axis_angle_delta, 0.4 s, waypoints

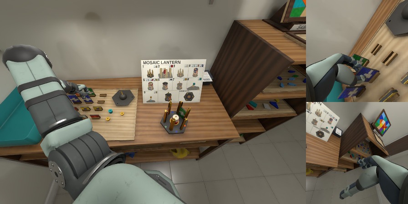R 404 -251 422, 1 0 -100, 100 0 1, 81, tips 13 -10 103, 18 89 104, 3 90 105, -11 90 102. L 287 703 93, -6 7 -100, -83 -56 1, 20, tips 13 -23 105, 20 -55 106, 6 -55 105, -8 -34 56. Base. Head 33 53. Camera 115 42 684, 51 33 -80, 55 -84 0

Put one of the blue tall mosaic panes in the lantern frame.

right position: 0.0 0.0 0.0
left position: 0.0 -0.3 0.0; gripper: 2.0; thumb: 0.0 0.0 0.0; index: 0.0 0.0 0.0; middle: 0.0 0.0 0.0; ring: 0.0 0.0 0.0
base: 0.0 0.0 0.0
